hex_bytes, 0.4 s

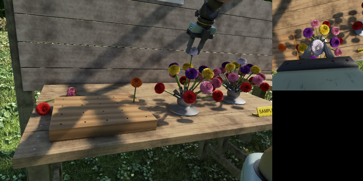R 271 56 852, -11 93 36, 97 1 25, 42. Base. Camera 349, 2 30 95, 100 -8 0

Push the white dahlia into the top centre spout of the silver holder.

7BD8038967E08157F3A63800800800
